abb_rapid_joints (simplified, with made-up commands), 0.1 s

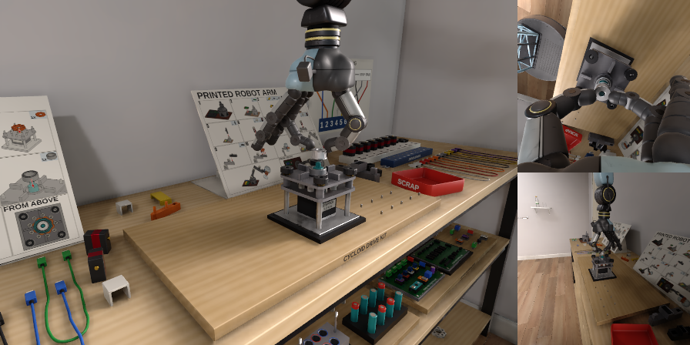R joints -39 56 -4 117 26 8 -15, 494 313 166, 0 0 -100, 89 45 -1, 18, tips 0 -24 158, 30 114 165, 0 18 160, -30 114 165. Torso joints 859. Camera 74 726 293, 80 -53 -29, -55 -83 -1
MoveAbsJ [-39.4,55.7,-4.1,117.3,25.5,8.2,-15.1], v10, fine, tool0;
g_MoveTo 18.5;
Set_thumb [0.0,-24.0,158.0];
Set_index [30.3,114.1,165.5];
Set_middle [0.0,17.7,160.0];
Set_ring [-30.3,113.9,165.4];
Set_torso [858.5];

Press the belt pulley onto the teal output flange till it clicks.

g_MoveTo 3.8;
Set_thumb [0.0,-20.9,156.5];
Set_index [30.3,114.0,165.6];
Set_middle [0.0,13.0,158.0];
Set_ring [-30.3,113.8,165.5];
